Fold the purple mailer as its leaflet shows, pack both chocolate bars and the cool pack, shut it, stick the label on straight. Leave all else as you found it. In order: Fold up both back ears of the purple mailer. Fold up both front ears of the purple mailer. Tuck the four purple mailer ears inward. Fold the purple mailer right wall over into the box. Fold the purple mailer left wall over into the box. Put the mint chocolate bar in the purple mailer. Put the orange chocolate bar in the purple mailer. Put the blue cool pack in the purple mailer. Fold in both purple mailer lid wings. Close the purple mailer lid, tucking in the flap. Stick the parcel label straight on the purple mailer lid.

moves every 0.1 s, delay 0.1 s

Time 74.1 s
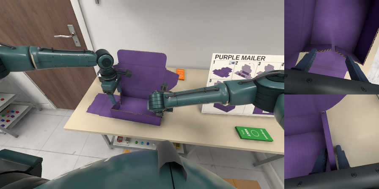C546 R532622344525583550597482482024e585546301 L474608351508600500480501402073e407534313 E511546

hold
hold
R502517501503500498500
hold
hold
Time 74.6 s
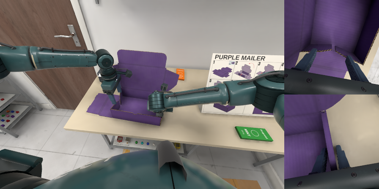C546 R532622344525583550597482482024e585547301 L474608351508600500480501402073e407534314 E511546

R501512501503501502500 L495499498
R499507501504501505500 L492489499498497501486
R499503502505501507500 L481487505499483501500
R499500502506501508500 L468491512499468502473
R498501502505500508500 L460498514498461502500e483498487
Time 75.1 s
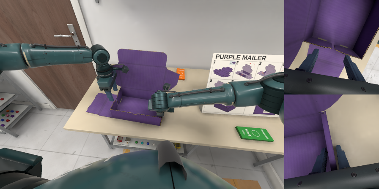C546 R531621343517584551598491481024e589547299 L468604352506600499496499400059e405532311 E511546

R498504501504500507488 L458502514498459502477e485499488
R500506501 L460510512498459502500e487501489
R501507500501500501481 L461518510499459502481e488506490
R500509500 L462523508499459502500e489506490
R500510500 L462524507500459502484
